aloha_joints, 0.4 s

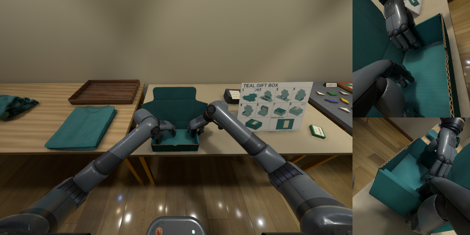R joints 32 35 -30 94 74 -81 -51, 555 -116 808, 0 -5 -100, 0 100 -5, 3, tips 17 40 122, 25 59 124, 6 60 124, -14 61 120. L joints 24 30 -36 108 44 -71 -7, 539 55 810, -2 4 -100, -57 82 4, 70, tips 17 -3 124, 27 -90 125, 6 -90 125, -16 -90 121. Torso joints 623. Base. Head 0 45. Camera 131 0 1380, 71 0 -71, 0 -100 0
[0.419, 0.531, -0.628, 1.886, 0.767, -1.242, -0.116, 0.73, 0.017, -0.003, 0.124, 0.027, -0.090, 0.125, 0.006, -0.090, 0.125, -0.016, -0.090, 0.121, 0.566, 0.614, -0.532, 1.640, 1.295, -1.417, -0.896, 0.03, 0.017, 0.040, 0.122, 0.025, 0.059, 0.124, 0.006, 0.060, 0.124, -0.014, 0.061, 0.120, 0.623, 0.000, 0.000, 0.000, -0.001, 0.786]

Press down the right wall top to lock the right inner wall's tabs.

[0.371, 0.525, -0.648, 1.873, 0.708, -1.194, -0.089, 0.73, 0.017, -0.003, 0.124, 0.028, -0.090, 0.125, 0.006, -0.090, 0.125, -0.017, -0.090, 0.121, 0.569, 0.611, -0.534, 1.631, 1.293, -1.416, -0.897, 0.00, 0.021, 0.060, 0.114, 0.024, 0.048, 0.120, 0.006, 0.053, 0.121, -0.014, 0.057, 0.119, 0.623, 0.000, 0.000, 0.000, -0.001, 0.786]
